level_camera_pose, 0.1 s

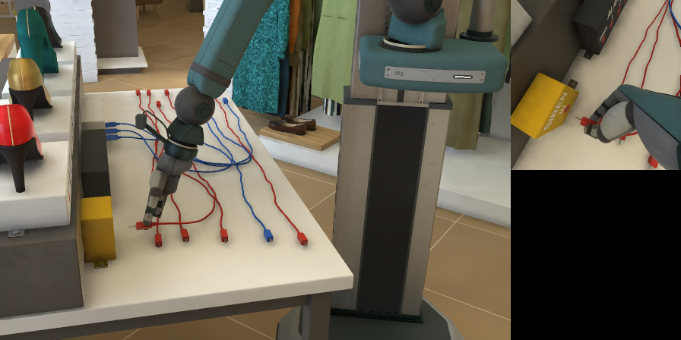R -194 579 1050, -24 63 -74, -20 71 67, 2, tips 16 35 124, 16 58 125, 7 45 63. Base. Camera 628, 1 41 91, 100 -2 0
R452645512476563426480571567002t500500500i500500500m500500500 B500500500

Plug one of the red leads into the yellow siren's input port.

R450646512474563427483571568000t501507498i501493498
